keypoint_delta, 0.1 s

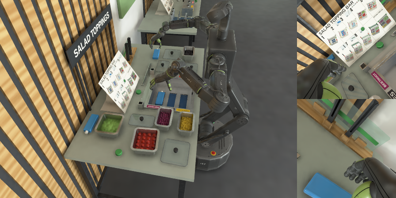R 15 1087 1864, 7 100 -2, -99 7 14, 64, tips 15 7 125, 21 86 126, 4 87 126, -13 87 122, -28 88 109. L 37 919 1080, -1 100 0, 94 1 -35, 96, tips 15 12 123, 21 -106 124, 4 -106 125, -13 -107 122, -28 -104 102. Base. Camera 2019, -3 68 73, 100 5 0

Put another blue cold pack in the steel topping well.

R500501507504500500496501501t500500500m500500500l500500500 L500500500 B500500500
